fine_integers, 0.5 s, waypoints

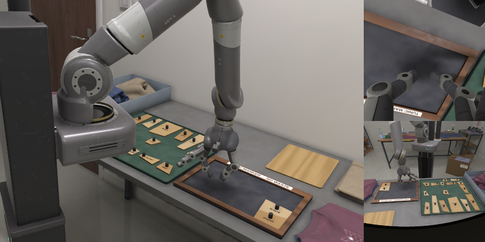R 489 -19 67, 0 1 -100, -62 79 1, 22, tips 0 -24 176, 30 125 157, 0 22 178, -30 123 159. Base. Camera -195 -849 713, 49 77 -40, 86 -51 8
48927,-1916,6666,10215,-29680,-118,2215,0,-2382,17570,3034,12476,15681,0,2163,17841,-3034,12253,15898,0,0,0

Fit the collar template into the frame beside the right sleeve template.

38810,15961,6678,13566,-28304,-301,2238,0,-2453,17575,3034,12485,15671,0,2196,17837,-3034,12571,15583,-2,0,1
